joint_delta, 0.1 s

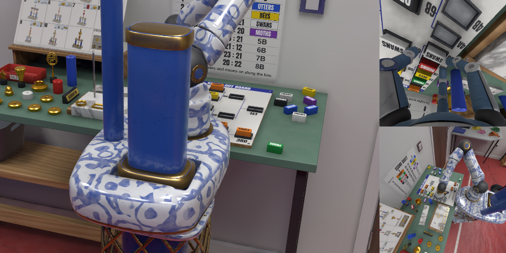R joints -144 -48 -111 133 -80 46 -1, 414 130 53, 19 4 -98, -1 100 4, 44, tips 0 -60 147, 13 8 147, -13 8 147. Torso joints 583. Base. Camera -1262 -358 764, 88 23 -43, 27 -96 4

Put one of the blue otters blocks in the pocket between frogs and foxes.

R560538544483578523497499t500500500i499500500m500500499
